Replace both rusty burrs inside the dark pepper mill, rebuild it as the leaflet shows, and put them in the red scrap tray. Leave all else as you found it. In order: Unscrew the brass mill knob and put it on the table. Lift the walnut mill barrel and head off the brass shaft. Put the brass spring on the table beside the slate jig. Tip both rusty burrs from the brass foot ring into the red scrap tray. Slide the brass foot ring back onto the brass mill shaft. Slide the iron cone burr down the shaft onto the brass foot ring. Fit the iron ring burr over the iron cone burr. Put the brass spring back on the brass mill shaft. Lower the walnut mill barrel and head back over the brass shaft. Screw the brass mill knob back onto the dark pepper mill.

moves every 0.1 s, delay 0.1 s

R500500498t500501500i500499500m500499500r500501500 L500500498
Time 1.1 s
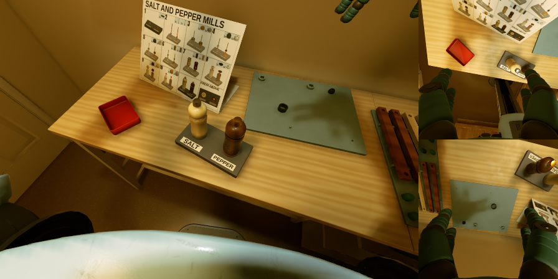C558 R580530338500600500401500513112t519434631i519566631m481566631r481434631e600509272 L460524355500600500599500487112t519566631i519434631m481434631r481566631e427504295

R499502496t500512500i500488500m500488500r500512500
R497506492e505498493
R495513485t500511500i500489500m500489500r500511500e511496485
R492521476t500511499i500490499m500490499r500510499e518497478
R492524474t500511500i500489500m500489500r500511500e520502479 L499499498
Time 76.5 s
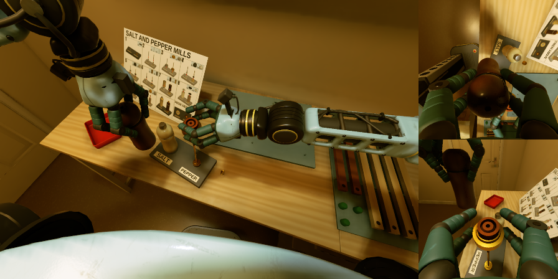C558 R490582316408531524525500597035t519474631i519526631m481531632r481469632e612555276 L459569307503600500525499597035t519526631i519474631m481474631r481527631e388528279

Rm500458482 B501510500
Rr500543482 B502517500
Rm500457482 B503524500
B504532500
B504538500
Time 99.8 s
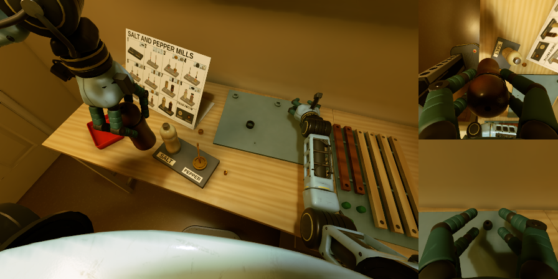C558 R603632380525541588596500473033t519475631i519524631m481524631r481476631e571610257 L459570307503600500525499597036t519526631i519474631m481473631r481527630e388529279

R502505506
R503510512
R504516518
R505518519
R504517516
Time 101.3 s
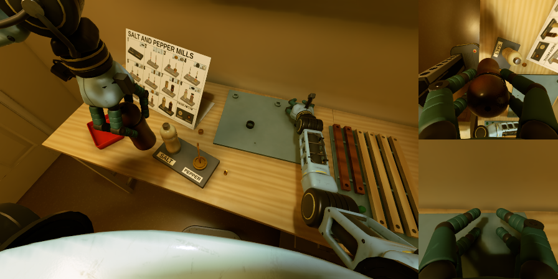C558 R605640389525540588596500473023t519481631i519520631m481521632r481480631e573604267 L460570307503600500525499597036t519526631i519474631m481473631r481527630e388529279

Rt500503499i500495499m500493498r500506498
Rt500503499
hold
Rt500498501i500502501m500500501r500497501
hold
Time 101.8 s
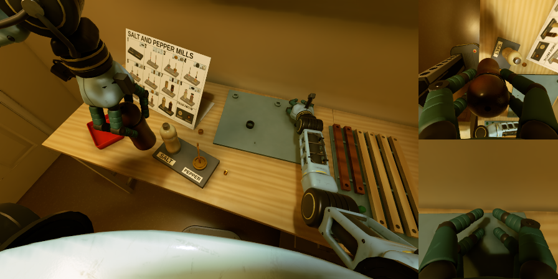C558 R605640389525540588596500473013t519485630i519514630m481516631r481486630e573604267 L459570307503600500525499597036t519526631i519474631m481473631r481527630e388529279

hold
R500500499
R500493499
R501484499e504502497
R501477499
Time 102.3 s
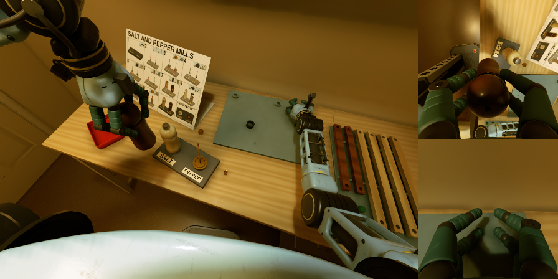C558 R605639389525540588596500473017t519483631i519517631m481517632r481483631e572604267 L459570307503600500525499597036t519526631i519474631m481473631r481527630e388528279

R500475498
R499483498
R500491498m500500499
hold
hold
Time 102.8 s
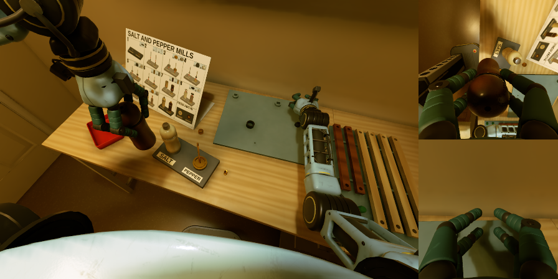C558 R605632388525540588596500473017t519483631i519517631m481517631r481483631e574605265 L459569307503600500525499597036t519526631i519474631m481473631r481527630e388528279

hold
R500499499
hold
R499497495t500493500i500508500m500508500r500492500
R497494488
R494491473t500494500
R490489454
